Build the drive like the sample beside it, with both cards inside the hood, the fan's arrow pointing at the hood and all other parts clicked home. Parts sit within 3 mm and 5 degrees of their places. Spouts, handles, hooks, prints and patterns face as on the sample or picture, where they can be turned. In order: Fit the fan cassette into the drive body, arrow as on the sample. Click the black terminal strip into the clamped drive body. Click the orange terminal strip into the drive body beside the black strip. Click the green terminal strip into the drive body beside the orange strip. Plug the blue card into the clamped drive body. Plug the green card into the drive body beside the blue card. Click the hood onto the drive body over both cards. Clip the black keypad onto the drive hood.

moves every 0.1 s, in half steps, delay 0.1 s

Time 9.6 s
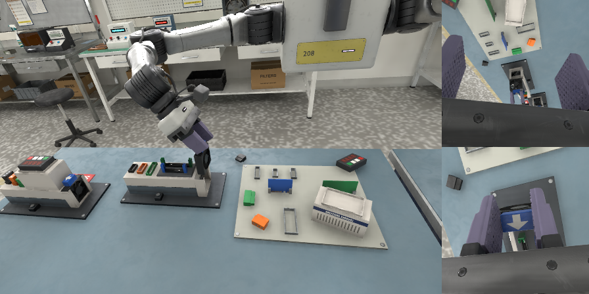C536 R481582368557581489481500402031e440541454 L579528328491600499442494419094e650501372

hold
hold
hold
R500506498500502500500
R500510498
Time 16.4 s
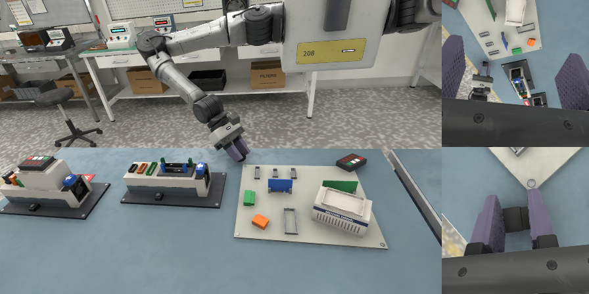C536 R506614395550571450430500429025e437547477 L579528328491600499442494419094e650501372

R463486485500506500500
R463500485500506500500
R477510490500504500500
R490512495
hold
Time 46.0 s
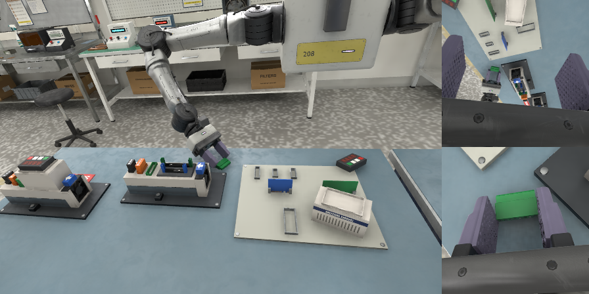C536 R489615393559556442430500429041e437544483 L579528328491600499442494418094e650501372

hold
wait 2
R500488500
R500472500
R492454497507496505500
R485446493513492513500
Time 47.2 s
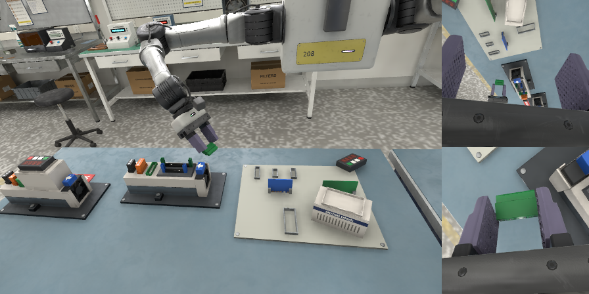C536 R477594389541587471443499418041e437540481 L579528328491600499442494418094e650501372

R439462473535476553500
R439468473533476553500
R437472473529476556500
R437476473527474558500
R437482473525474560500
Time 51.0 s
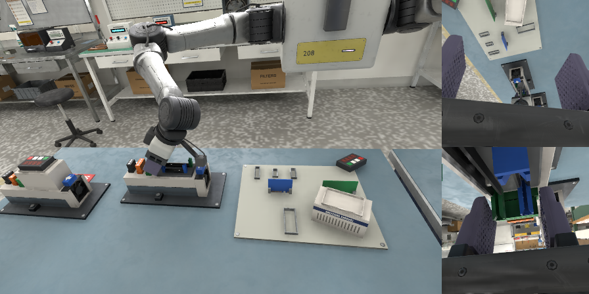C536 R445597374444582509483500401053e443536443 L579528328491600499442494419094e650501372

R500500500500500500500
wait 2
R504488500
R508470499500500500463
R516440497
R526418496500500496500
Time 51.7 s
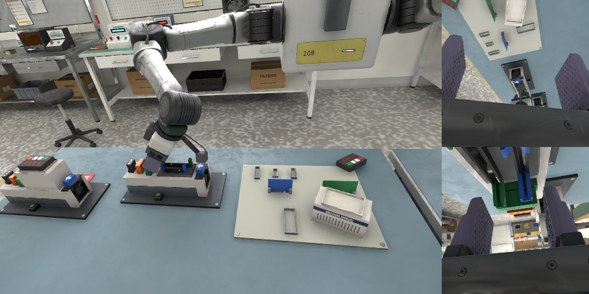C536 R448589374444582509483500401046e443534443 L579528328491600499442494418094e650501372

R543408492499500486500e504462498
R561416489498500474500
R585434484495500462500
R603460481492500455500
R613484480491500449500
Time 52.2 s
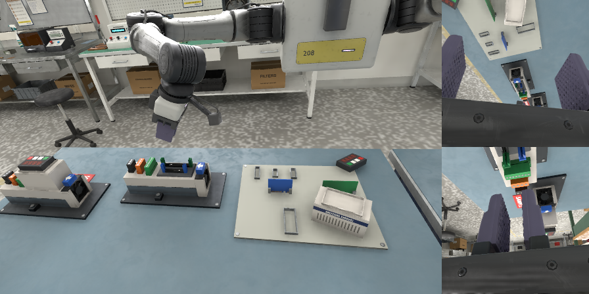C536 R468572370470595504484499401016e445527442 L579528328491600499442494418094e650500372

R615502480491500445500
R615518480491500441500e505516486
R613530480491500441500e505520486
R611538480491500443500
R609544480489500443500
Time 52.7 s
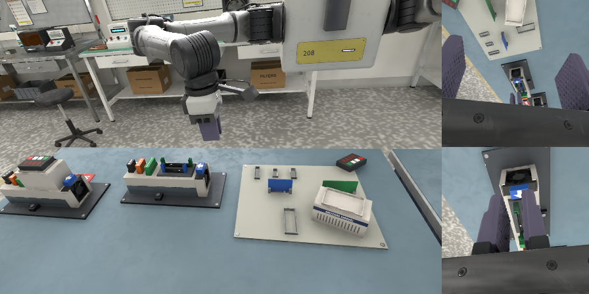C536 R496578365520598496484500401016e446531438 L579528328492600499442494418094e650500372

R607550480489502443500
R603556483491502445500
R597564483491500449500
R589568484492500451500e511558485
R573568485492500459500
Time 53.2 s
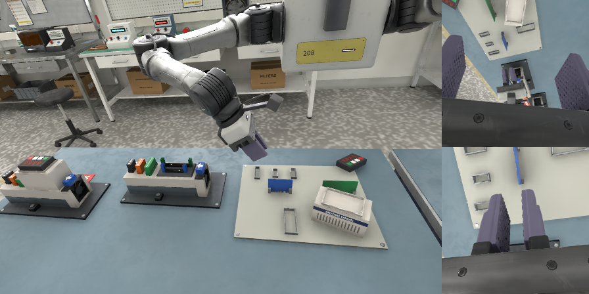C536 R519590361558581490484499401016e448545434 L579528328492600499442494418094e650501372

R553564489493502468500
R532550495496502482500
R514534499497500492500
R504518500
R500508500500500498500
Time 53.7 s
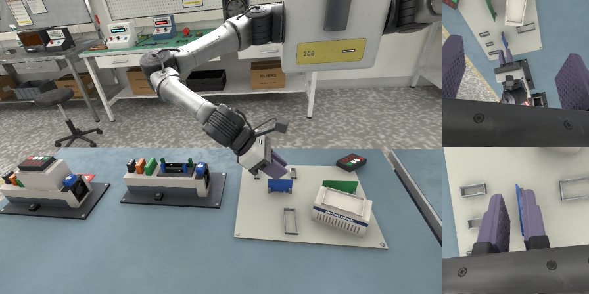C536 R527601359569571487483499401016e450553432 L579528328491600499442494419094e650501372

hold
hold
R502504498
R504510498498500500500
R508522497496500500500
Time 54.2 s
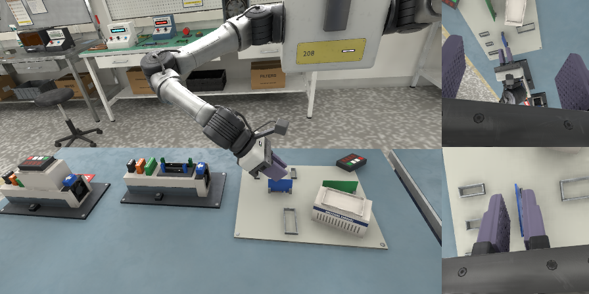C536 R528602359570570487483499401016e450554432 L579528328491600499442494419094e650501372

R510530497496500498500
R510526497
R506516497498502500484
R502506498
R500504500500500500500
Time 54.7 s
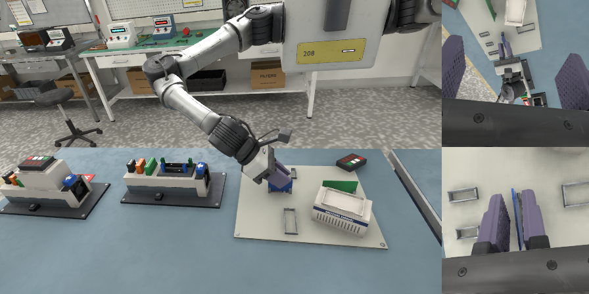C536 R529608358570570485482496402016e452557431 L579528328491600499442494418094e650501372

hold
hold
hold
hold
hold
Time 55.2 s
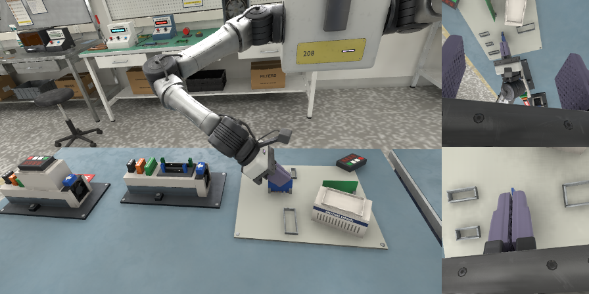C536 R529608359570570485483497402001e452557431 L579528328491600499442494419094e650501372

hold
R500486500
R500470500
R494450501
R480438502
R452434506
R425438511502500500500
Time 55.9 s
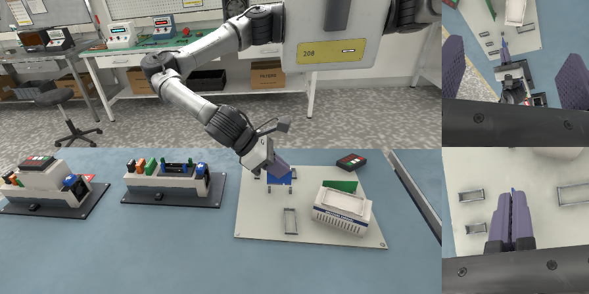C536 R525595359570570485483496402001e449552434 L579528328491600499442494418094e650501372

R403450513e472470549
R395460513
R393468516502500500500
R393472516
R393476516502498502500
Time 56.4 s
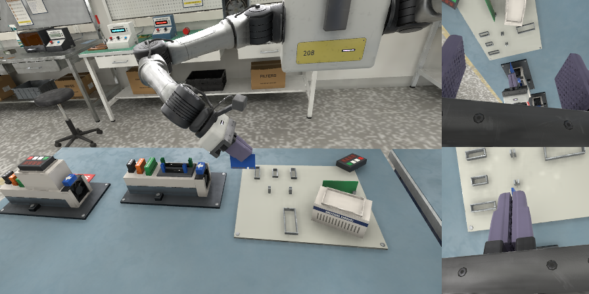C536 R502586363570570486482498402001e442546447 L579528328491600499442494418094e650500372

R391480516
R389484516502500500500
R391488516502500500500
R403492515
R421496511
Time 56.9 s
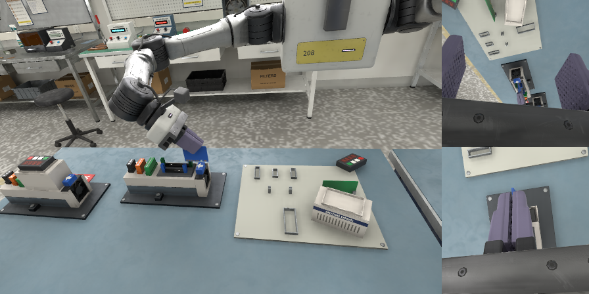C536 R471581367570570487483499401001e440545455 L579528328491600499442494418094e650500372

R446502507502500500500e498490504
R468506505e500496498
R486504501e500496502
hold
R500500500
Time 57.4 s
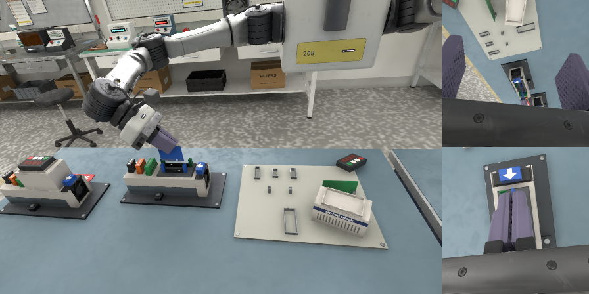C536 R463582368570570488483500401001e440544455 L579528328491600499442494419094e650501372

hold
R500500500500500502500
R500504498
R500510498500500502500
R500516498500500502500
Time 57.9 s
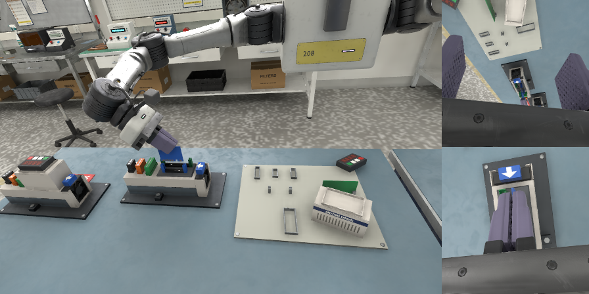C536 R463582368569571488483500401001e440544455 L579528328491600499442494418094e650501372

R500520498
R500530500
R500538500
R500540500
R500536500
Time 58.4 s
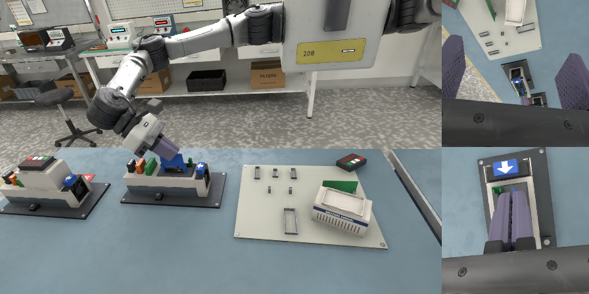C536 R463589368569571488483500401001e440546454 L579528328491600499442494419094e650501372

R500528500
R500524500
hold
hold
R502512502
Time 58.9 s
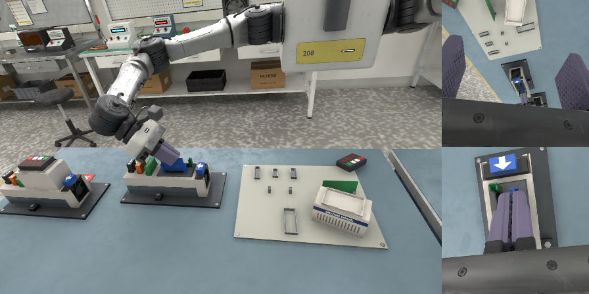C536 R463590368570570488483500401001e440547454 L579528328491600499442494419094e650501372

R502502502
R502498500
hold
hold
hold
R500498500500500502512
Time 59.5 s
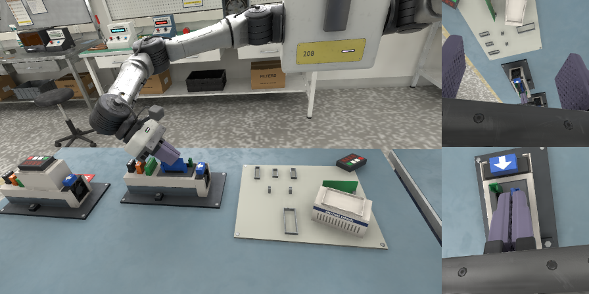C536 R463590368569572488483500401001e440547454 L579528328491600499442494419094e650501372

hold
hold
hold
hold
hold
hold
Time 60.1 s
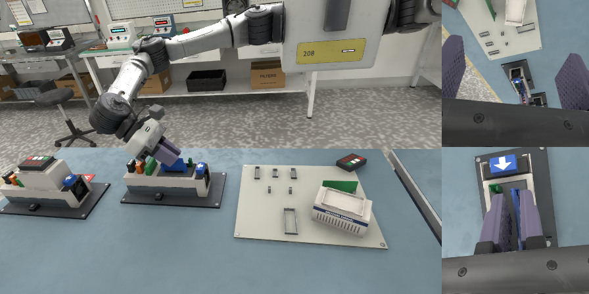C536 R463590368569572488483500401013e440546454 L579528328491600499442494419094e650501372

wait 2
R496488500
R492476501
R496470500
R508476499500500500503
R542488494
R573500489
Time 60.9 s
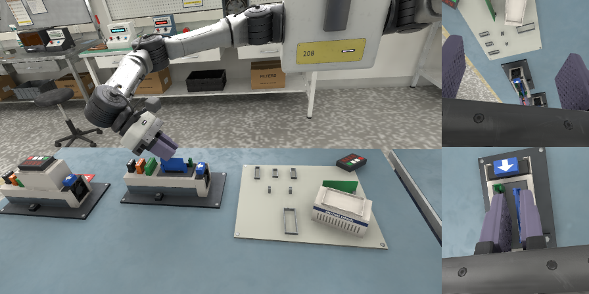C536 R463584368569572488483500401013e440545455 L579528328491600499442494419094e650501372

R599510485
R609514484
R611516484498500498500e508504475
R611516484
R611516484
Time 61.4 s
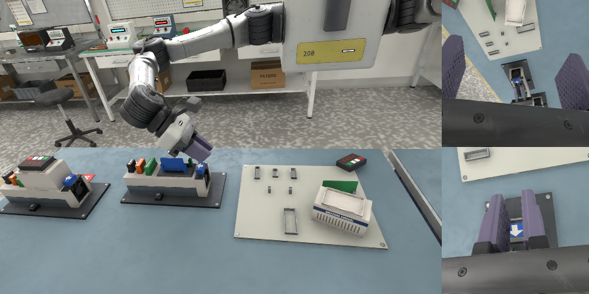C536 R492588364569571488483500401016e442546449 L579528328492600499442494418094e650501372

R611518484
R611518484
R611518484
R611518484e531508439
R609520484e535506437
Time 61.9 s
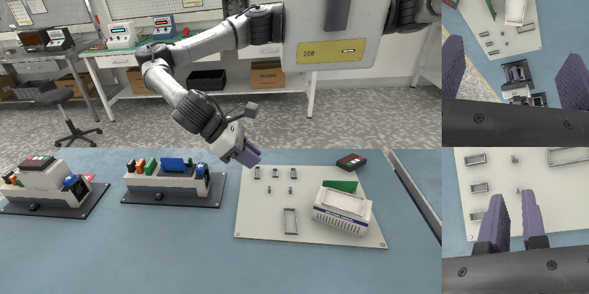C536 R521593359569571488483500401016e448550435 L579528328492600499442494419094e650501372

R609520484e538508436
R609520484498500498500e544514436
R609522484e550512433
R607524484
R595520485
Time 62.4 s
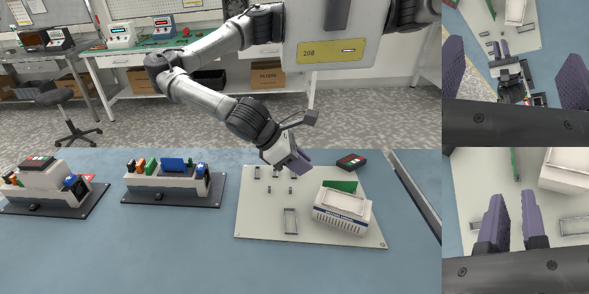C536 R549598355570571488483499401016e460553418 L579528328492600499442494418094e650501372

R579518489
R554514493
R532512497
R512506499
R504502500
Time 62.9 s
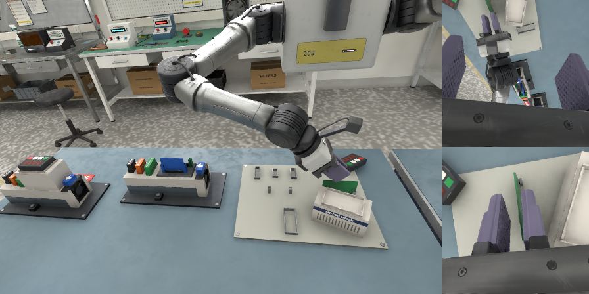C536 R562602353570571487483499401016e467555410 L579528328492600499442494419094e650501372

hold
hold
R502504498
R504512498498500500500
R508522497
R510528497496500500500
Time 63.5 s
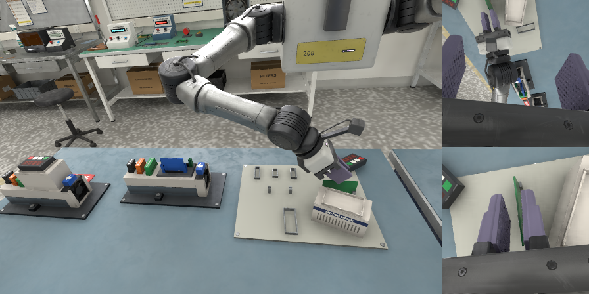C536 R562603353569571487483498401016e468556410 L579528328491600499442494419094e650501372

R510524497
R506516497498502498484
R502508498
R500504500500500500500
hold
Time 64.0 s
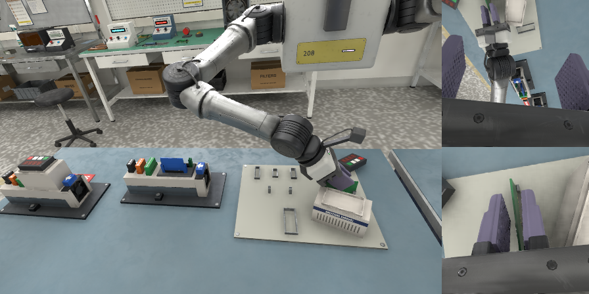C536 R564608352570570485483496402016e469558410 L579528328491600499442494418094e650501372

hold
hold
hold
hold
hold
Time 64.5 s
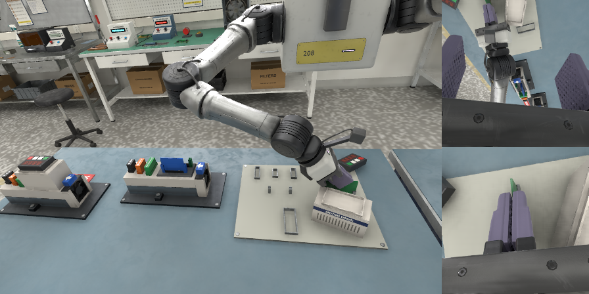C536 R564608353570570486483497402001e469558409 L579528328491600499442494419094e650501372

R500486498
R500470498
R492446501e488462501
R480432504e481456508
R453430508
R425438515502500500500
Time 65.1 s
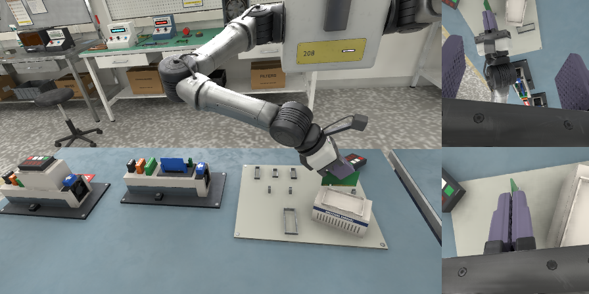C536 R560595353570570485483496402001e465550412 L579528328491600499442494419094e650500372

R405450520
R398458523
R393468522
R393476522
R392482522502500500500
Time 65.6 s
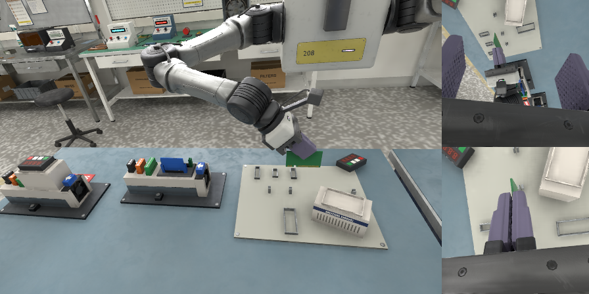C536 R536585358570570486483497402001e451547429 L579528328491600499442494419094e650501372

R390484524e460490572
R390486524e466486567
R390488524e470488567
R390492522502500500500e475494562
R390494522e481494554
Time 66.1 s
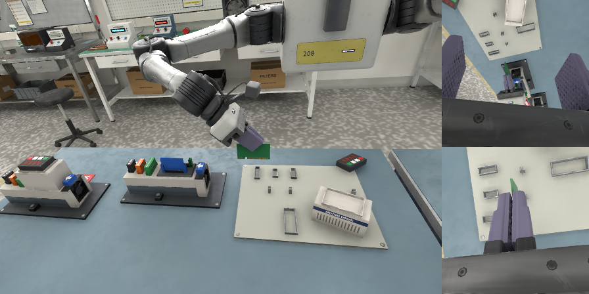C536 R508581365570570486483498402001e442544447 L579528328491600499442494419094e650500372

R392496522
R390496524
R390498524502500502500
R393502522
R405504520
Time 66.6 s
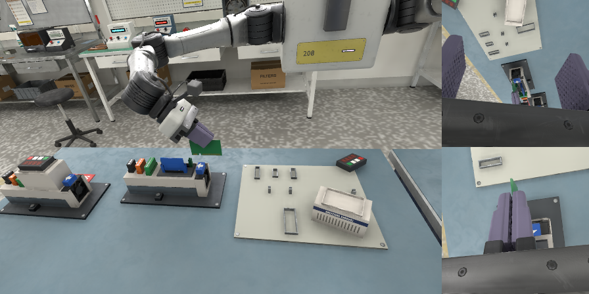C536 R480580371570571487483499402001e439544459 L579528328491600499442494419094e650501372

R421506517502498500500
R445506513
R468506507
R486504501
hold
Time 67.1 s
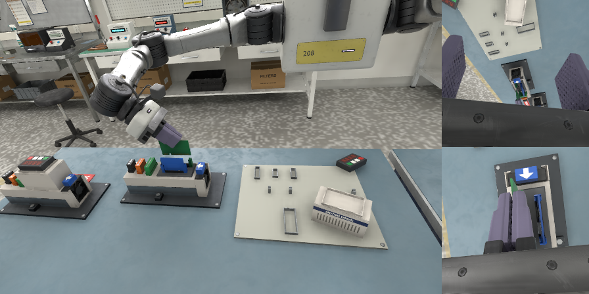C536 R464581374570571488483500401001e438544461 L579528328491600499442494418094e650501372

hold
R500500500
hold
R500504500
R500510498
R500516498500502500500
R500520498
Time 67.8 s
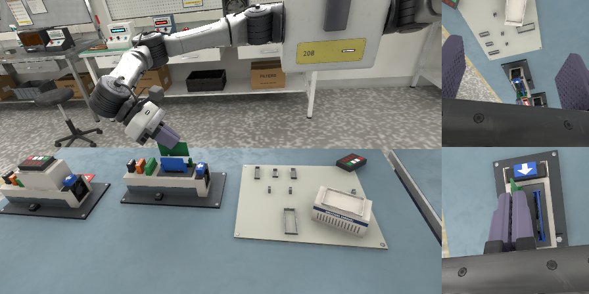C536 R464583374570571488483500401001e439544461 L579528328491600499442494419094e650501372

R500530500
R500538500
R500538500e501506494
R500536502500500500500e501504494
R502528500e500500500
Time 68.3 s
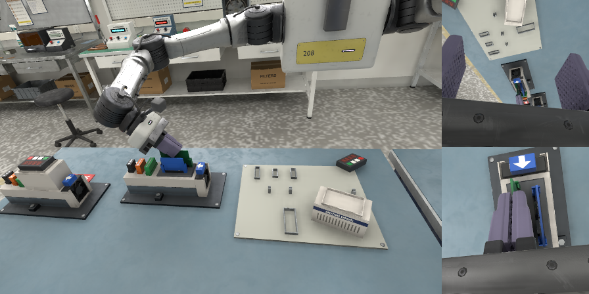C536 R464590374570570488483500402001e439546460 L579528328491600499442494419094e650500372

R502524500e500502500
R502526502e500506498
R502524502e502508496
R502512502
R502502502
